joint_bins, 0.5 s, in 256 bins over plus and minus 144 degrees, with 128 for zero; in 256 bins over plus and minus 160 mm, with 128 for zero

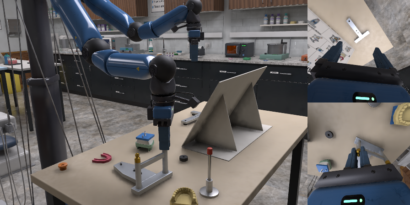R joints 42 36 54 0 -91 143, 497 -595 108, 0 0 -100, -9 -100 0, 14. L joints -25 49 66 0 -115 25, 625 -39 301, 0 0 -100, 0 100 0, 94. Torso joints 830. Base. Camera 522 -1372 439, -7 97 -25, 100 6 -4

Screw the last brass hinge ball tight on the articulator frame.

128 128 127 128 128 147 70 128 128 128 128 128 128 255 128 128 128 128
